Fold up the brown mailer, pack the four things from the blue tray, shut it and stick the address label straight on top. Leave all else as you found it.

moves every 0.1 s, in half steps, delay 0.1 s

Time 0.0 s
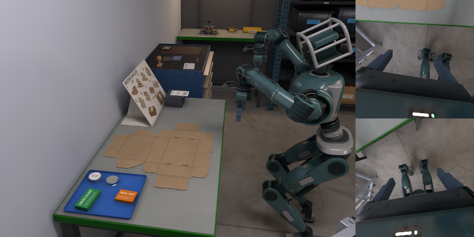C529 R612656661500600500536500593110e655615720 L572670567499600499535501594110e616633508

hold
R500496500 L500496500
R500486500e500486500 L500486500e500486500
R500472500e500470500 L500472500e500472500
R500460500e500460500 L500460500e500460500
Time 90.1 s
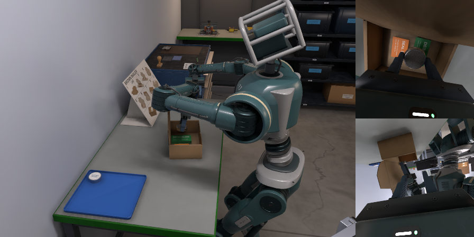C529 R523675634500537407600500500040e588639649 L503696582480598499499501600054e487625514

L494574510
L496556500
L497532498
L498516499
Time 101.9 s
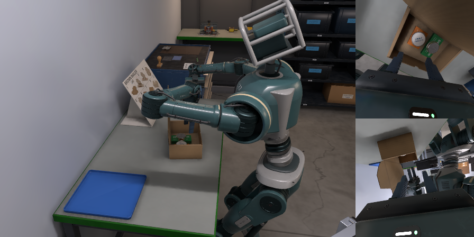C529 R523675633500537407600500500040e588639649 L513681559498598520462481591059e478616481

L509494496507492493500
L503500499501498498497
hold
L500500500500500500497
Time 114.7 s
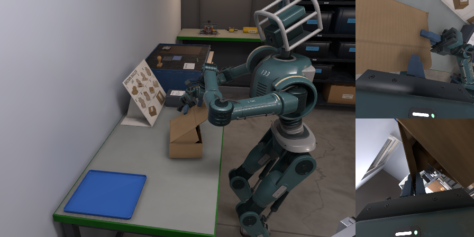C529 R509683592485511402556583501007e577665689 L525666586484594531506469595000e538628494

L533558490
R496496502497500501500 L522562495
L511560498
L501556498
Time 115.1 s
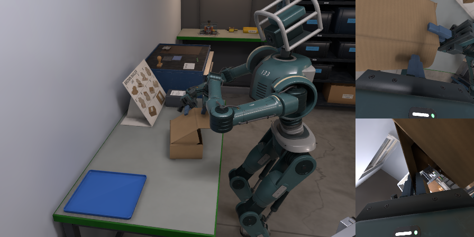C529 R510684592487512402555584503008e577665689 L529678584482593532506469595000e539635491

L492554497
L483552496
R496486502494502498500 L476548497
R503496499496500502500 L471538498
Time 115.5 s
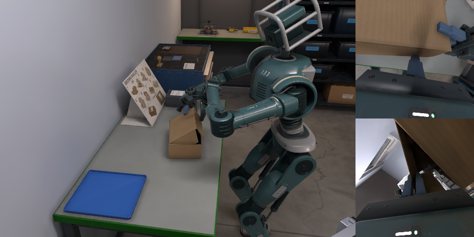C529 R509683592486511402555584501007e577665689 L526687584483593531506469595000e540640491

R507508500497500512500 L479538499
R514520500497500524500 L491536499
R517526499496498528500 L503522499
R515526498497498527500e525542483 L510504499
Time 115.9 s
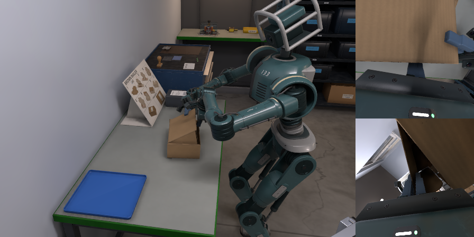C529 R510686592484508402541591501007e580668688 L524694584484594531506470595000e540643491

R510518499496498517500 L514474500
L515442498
L511422490
L497424482
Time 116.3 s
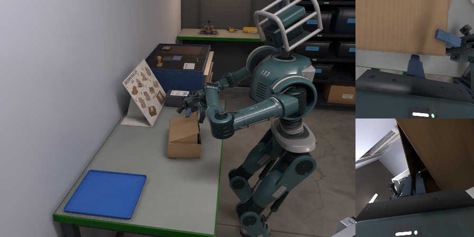C529 R511688592484506402534594501007e582672687 L527686584483594531506470595000e540640491

L458452469
L426488460
L441526458
L475546465
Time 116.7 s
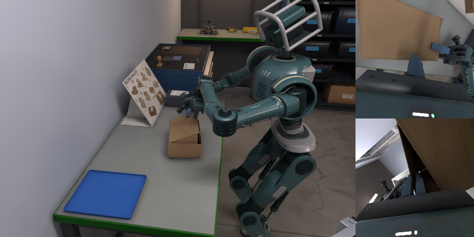C529 R511688592484506401534594501007e582672687 L516680576484594531505469595000e542636484

R503504499 L496534481
L500514493
R502498501497500501500
hold
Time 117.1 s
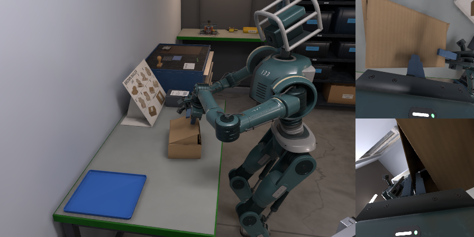C529 R512689592484507402535594501007e582672687 L516684573484593532506469595000e543638482

R502498501497500501511
R501500503497502501500 L501506503
R501502503497504501514e512512496 L502506508498502499500
R501504506e513516494 L501504510
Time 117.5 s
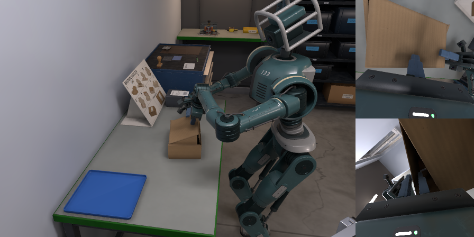C529 R512689592482506402534594500026e584673687 L516684573484594531506470595000e543638483

R501506513e514512497 L502504508500502500500
R500502540e523508505
R500498567e534506510
R499498583e537506509
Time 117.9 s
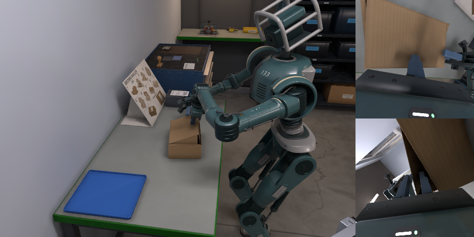C529 R512689601482506402534594499026e589675687 L516685574484594531507470595000e543638483

R499498583500502500504e534502510
R507492566496506491500e534492517 L506512502
R518482547491512480500 L509522501
R528472553485524464500 L511528502
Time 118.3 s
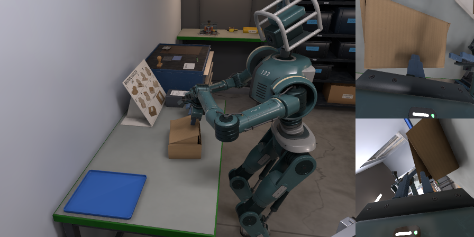C529 R514687615478504403541591495030e597673691 L516687574484594531507470595000e543639483

R535468572479534451500 L511530502
R528474575478534448500 L509526501
R519484567479532451500e557424541 L504520500
R514490564480532454500 L503518499
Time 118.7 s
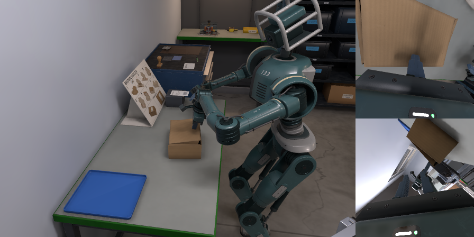C529 R520682629457502410564572472030e611663700 L518692574484594531507470595000e543641483

R511492564480532454500e552442519 L503516499
R509494568479532451500e562468504 L502516501
R509498572478534448500e570482495 L500518500
R509498582472540444500e576484489 L500516500
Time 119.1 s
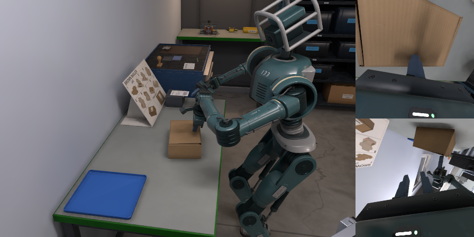C529 R522680643438509422574540446030e622650704 L518695574484594531507470595000e544643483

R512498593462546440500e575486484 L500512500
R514502594450550444500e579512470
R512508589436550455500e575538457
R512512581426552467500e563546453 L500494500
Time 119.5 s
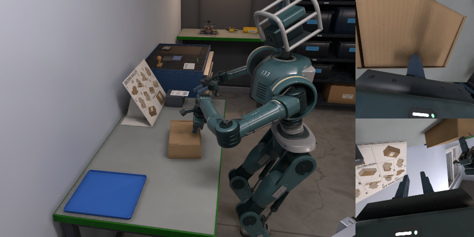C529 R525681664418515445552481417030e643651698 L518697574484594531507470595000e544644483

R512516574422554477500e557544451 L498482499500500500526
R513518572421556478500e550540451 L487462501495500497500
R513518572420554477500 L471448501490500494500
R513520572421554478500 L450448501482498491500
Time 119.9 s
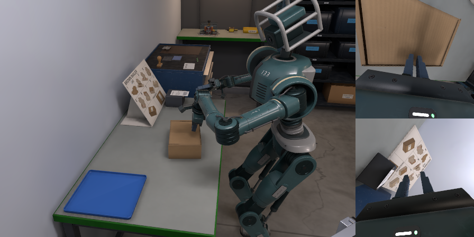C529 R528684680403508477511428432030e654659688 L515690574486595528506473596018e542640485

R511520571421556478500 L431452501474498488500
R506522558425552480500 L425456502472498484500
R499526542429548481500 L425458502472496484500
R495524523443540485500 L439468499477498488500
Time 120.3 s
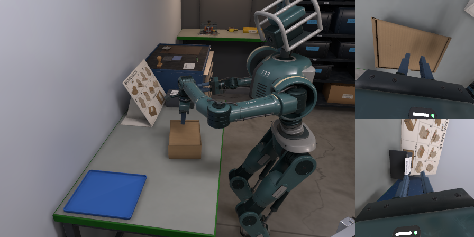C529 R530688692402516506483404477030e657663682 L502682575495599511503489599026e537632497

R494518510462528490500 L458478499484498492500
R493510503483514494500 L478488498492498497500
R497504501495504497500 L491496499
L497500498499500502500
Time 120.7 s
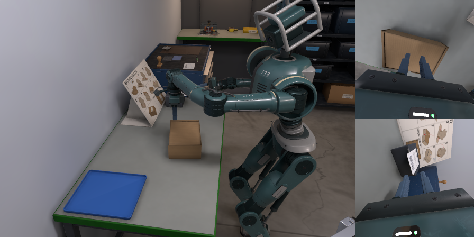C529 R528692694405526518474404505030e655670678 L495677575500600500502500600026e534627510

hold
hold
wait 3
R499498502
hold
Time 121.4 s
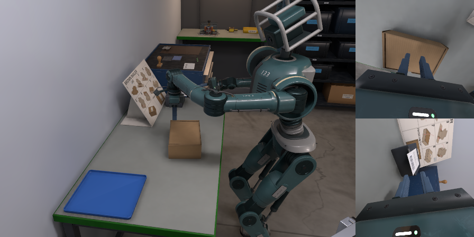C529 R529692695405526518474403505030e655670678 L494677575500600500502500600026e534627510

hold
R487510499502500508492
R473520497502500515500
R464526496503502518500
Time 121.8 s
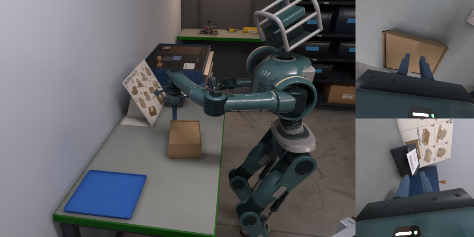C529 R527692695404524518477403504024e654672677 L495677575500600500502500600026e534627510

R460526496504500519500
R459518498502500515500
R460508503502500508500
R463504505
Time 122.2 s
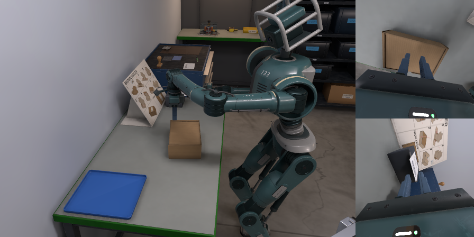C529 R518697694402510518490400502022e644685670 L494677575500600500502500600026e534627510

R471502505
R485500505500500500500
hold
hold
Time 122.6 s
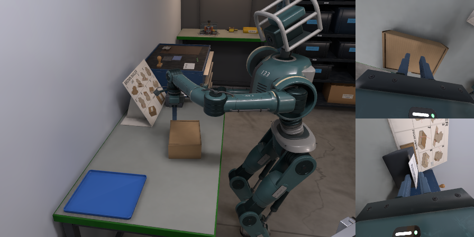C529 R513698695402509518491400501022e640687671 L494677575500600500502500600026e534627510

R501500498500500500478
hold
R500500500
hold
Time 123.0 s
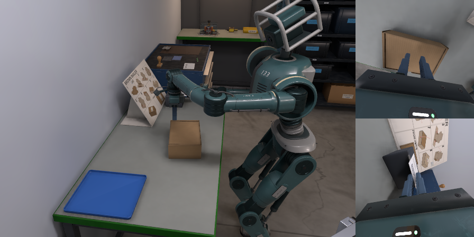C529 R513697695402509518491400501000e640687671 L495678575500600500502500600026e534627510

R500498500
R500488500
R503476499
R508464498
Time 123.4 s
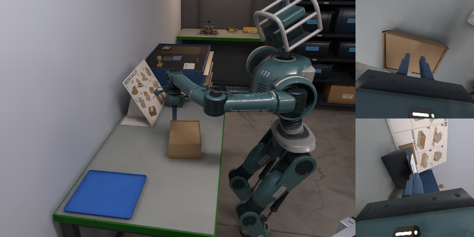C529 R513696695402509518491400501000e641686671 L494678575500600500502500600026e534627510

R513454499
R511454498
R511460498
R508474498
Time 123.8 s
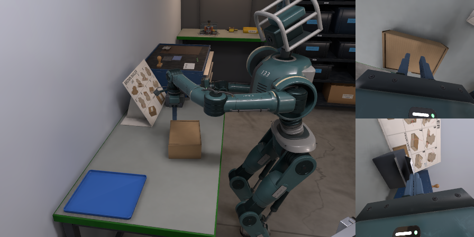C529 R515686694402509518491400501000e644682675 L494678575500600500502500600026e534627510

R503486499
hold
hold
hold
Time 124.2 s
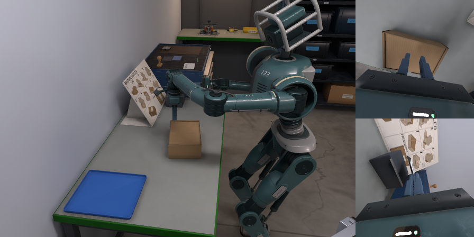C529 R516684694402509518491400502000e644681675 L494678575500600500502500600026e534627510

hold
Re501494506
Re501488513
Re502484515
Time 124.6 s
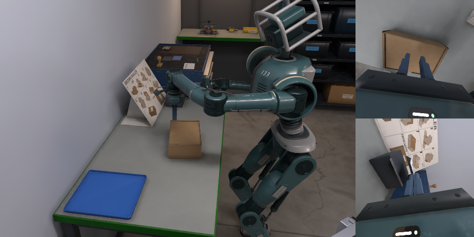C529 R516684694402509518491400501000e645680676 L494677575500600500502500600026e534627510

Re502484515
Re501484517
R499498494e500486514
R497494479e498494506
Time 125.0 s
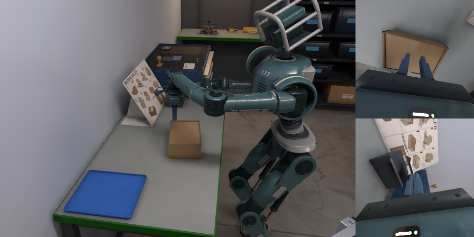C529 R516684694402509518491400501000e645677680 L495678575500600500502500600026e534627510

R494490454e494504501
R490484420499498497500e485514498 L500500500
R483480397499496494500e473520497
R482478384499496494500
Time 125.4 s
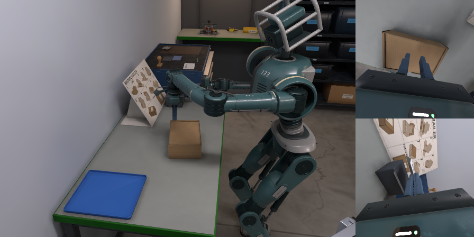C529 R514681681402510517490401502000e643678680 L495677575500600500502500600026e534627510

R485478379499496494500
R488484378500496493500
R490490375500496493500
R491496376498494492500
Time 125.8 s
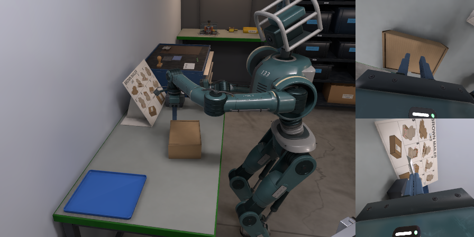C529 R510677651402516515484401502000e630689674 L495677575500600500502500600026e534627510

R494498375498494492500
R495500374498494492500
R497502375498494492500
R498504380498494492500
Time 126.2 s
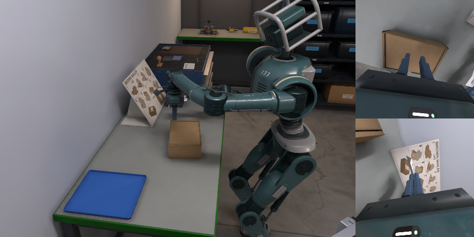C529 R509677624403522511478402502000e617700657 L494677575500600500502500600026e534627510

R502502385498494492500
R507504393501494491500
R509504397500494493500
R510504399498494492500e455502452
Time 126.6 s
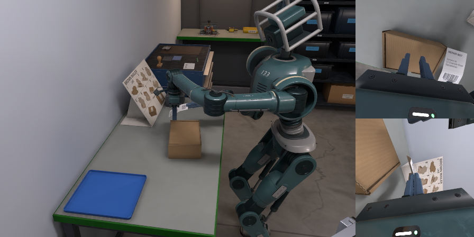C529 R510677600404527507473404501000e610704638 L494677575500600500502500600026e534627510

R510504402498494492500e430496476
R510506409498494492500e433494474
R508506420498496492500e450494466
R506504442499496494500e460492477
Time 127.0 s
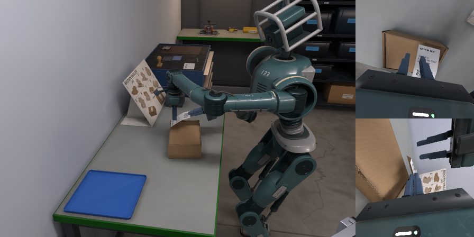C529 R512678581406533504467406501000e596703631 L494677575500600500502500600026e534627510

R503502466e469492492
R501500487e484496499
Re496498500
R500500500
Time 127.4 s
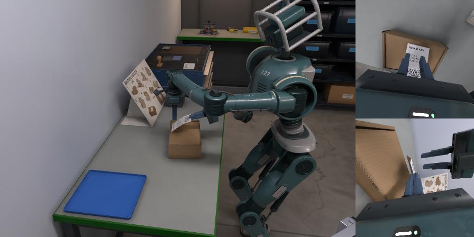C529 R513678576406534503466406501000e592702630 L495677575500600500502500600026e534627510

hold
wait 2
R509516494 L502516501
R516532489 L506532502
R523548491501500498500e519504519 L510548504500502500500
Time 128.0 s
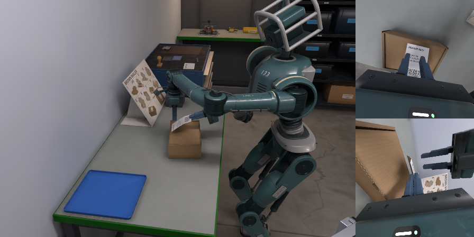C529 R514681575406534503466406501000e595703631 L495680575500600500502500600026e535628510

R525554495e514502530 L510556504
R521552497e506500535 L509558501
R514544500e504500527 L507552500
R507524500 L506540502
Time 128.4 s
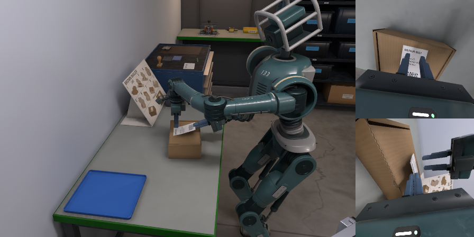C529 R518691574406534503466406501000e596703636 L497690575500600500503500600026e535633509

L503528502
L502520501
L500518500
L500510500
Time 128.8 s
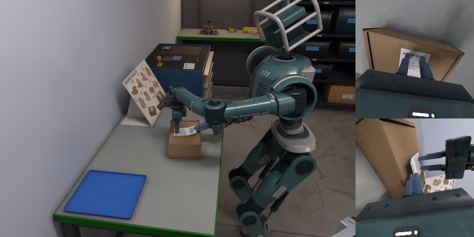C529 R519694574406534503466406501000e597703637 L497697576500600500503500600026e535637510

hold
hold
R502496501500500500513 L500508500
R502492501 L500510500
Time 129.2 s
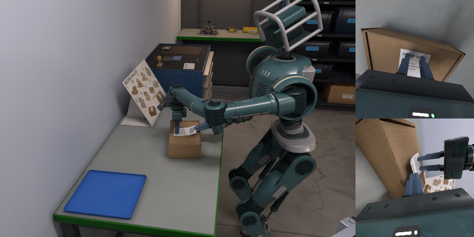C529 R519694574406534503466406501000e597703637 L497697576499600500503500600026e535637510

R502492501
R503496499
R524500499e491498513
R546500503e484494528 L501508498
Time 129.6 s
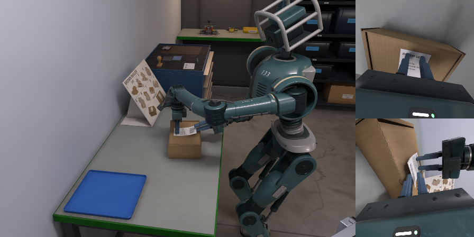C529 R520692574406534503466406501013e596703638 L497697576499600500503500600026e535637510

R546496529e497494546 L508496498
R533492556 L520486498
R524490574 L536486499
R517490585 L550500499
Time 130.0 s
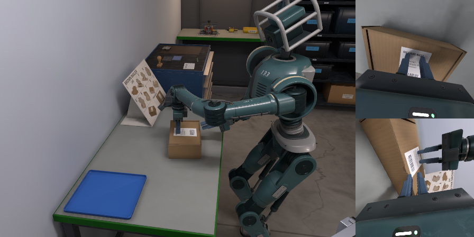C529 R529691582406534503466406501013e598701650 L500696575499600500503500600026e535636507

R511490587 L539518499
R506490587499502502500e511462595 L519524500
R499494587499514502500e514468571
R492500590500526500514 L504510500499502497500
